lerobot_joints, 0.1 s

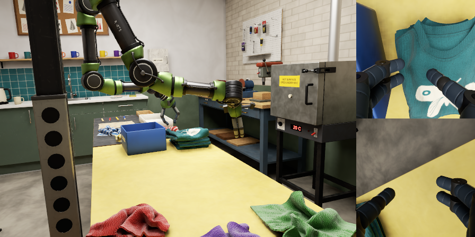R joints 17 17 65 63 -71 80, 639 -248 964, 31 25 -92, -40 -84 -36, 56, tips 0 -37 146, 12 36 147, -12 36 147. L joints 8 -9 97 19 -45 153, 493 247 938, 10 -2 -99, 98 -19 10, 29, tips 0 24 145, 12 -23 147, -12 -23 147. Torso joints 836. Base. Camera -13 -1241 1227, 34 92 -17, 93 -36 -4
{"right_j1.pos": 17.1, "right_j2.pos": 17.2, "right_j3.pos": 64.5, "right_j4.pos": 63.3, "right_j5.pos": -71.1, "right_j6.pos": 79.7, "right_grip.pos": 45, "right_thumb_x.pos": 0.0, "right_thumb_y.pos": -37.2, "right_thumb_z.pos": 145.6, "right_index_x.pos": 11.5, "right_index_y.pos": 36.1, "right_index_z.pos": 146.8, "right_middle_x.pos": -11.5, "right_middle_y.pos": 36.1, "right_middle_z.pos": 146.7, "left_j1.pos": 7.7, "left_j2.pos": -8.6, "left_j3.pos": 96.8, "left_j4.pos": 18.6, "left_j5.pos": -45.3, "left_j6.pos": 153.3, "left_grip.pos": 23, "left_thumb_x.pos": 0.0, "left_thumb_y.pos": 23.6, "left_thumb_z.pos": 145.1, "left_index_x.pos": 11.5, "left_index_y.pos": -23.0, "left_index_z.pos": 146.7, "left_middle_x.pos": -11.5, "left_middle_y.pos": -22.9, "left_middle_z.pos": 146.8, "t1.pos": 835.9, "forward.pos": 0.0, "left.pos": 0.0, "turn_left.pos": 0.0}

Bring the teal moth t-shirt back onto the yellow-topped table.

{"right_j1.pos": 17.1, "right_j2.pos": 17.2, "right_j3.pos": 64.5, "right_j4.pos": 63.3, "right_j5.pos": -71.1, "right_j6.pos": 79.7, "right_grip.pos": 44, "right_thumb_x.pos": 0.0, "right_thumb_y.pos": -36.9, "right_thumb_z.pos": 145.6, "right_index_x.pos": 11.5, "right_index_y.pos": 36.6, "right_index_z.pos": 146.6, "right_middle_x.pos": -11.5, "right_middle_y.pos": 37.0, "right_middle_z.pos": 146.6, "left_j1.pos": 5.4, "left_j2.pos": -6.9, "left_j3.pos": 95.1, "left_j4.pos": 19.7, "left_j5.pos": -45.6, "left_j6.pos": 152.5, "left_grip.pos": 23, "left_thumb_x.pos": 0.0, "left_thumb_y.pos": 23.8, "left_thumb_z.pos": 145.2, "left_index_x.pos": 11.5, "left_index_y.pos": -22.7, "left_index_z.pos": 146.7, "left_middle_x.pos": -11.5, "left_middle_y.pos": -22.6, "left_middle_z.pos": 146.8, "t1.pos": 835.9, "forward.pos": 0.3, "left.pos": -5.2, "turn_left.pos": 2.1}
